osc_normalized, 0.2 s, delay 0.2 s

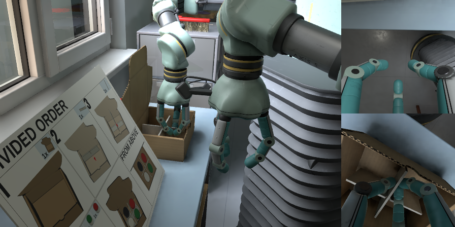R 444 -144 766, -1 -3 -100, 55 84 -3, 5, tips 0 -14 147, 8 5 147, -7 5 147. L 480 219 890, 0 0 -100, -3 -100 0, 40, tips 0 28 147, 24 -14 147, -24 -14 147. Base. Camera 768 657 1199, -33 -85 -41, -93 36 2

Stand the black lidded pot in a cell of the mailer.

[-0.015, -0.028, 0.147, -0.001, 0.002, 0.029, 0.27, 0.000, -0.108, 0.003, 0.097, 0.052, 0.002, -0.098, 0.047, 0.002, 0.000, 0.000, 0.000, 0.000, 0.000, 0.000, 0.44, 0.000, 0.000, 0.000, 0.000, 0.000, 0.000, 0.000, 0.000, 0.000, 0.000, 0.000, 0.000]
